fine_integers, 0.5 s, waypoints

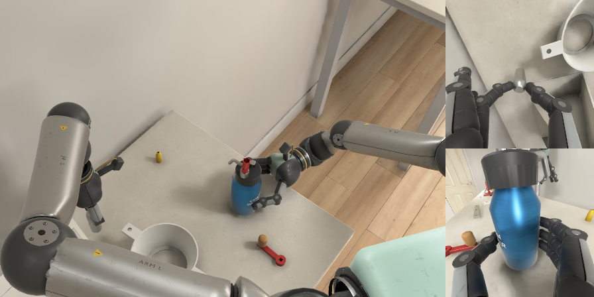R 529 126 53, -29 95 -10, 96 29 0, 63, tips 0 -42 144, 23 37 146, 0 38 146, -23 38 146. L 526 494 124, 0 -1 -100, -95 -30 0, 18, tips 0 18 144, 23 -86 142, 0 -18 146, -23 -83 143. Base. Camera -87 417 1139, 56 -20 -80, -28 -96 4
52874,12573,5274,-10474,-14121,-9465,6254,0,-4249,14430,2303,3742,14622,0,3774,14621,-2303,3808,14639,52565,49356,12380,25263,-18579,132,1845,0,1840,14444,2303,-8620,14168,0,-1775,14612,-2303,-8333,14291,0,0,0

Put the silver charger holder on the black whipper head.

52869,12609,5262,-10478,-14103,-9455,4799,0,-815,13617,2303,1911,14272,0,1917,14276,-2303,1915,14275,53042,48358,13072,25167,-18678,119,348,0,424,13848,2303,-8010,14444,0,616,13536,-2303,-8020,14433,-7,-21,-2
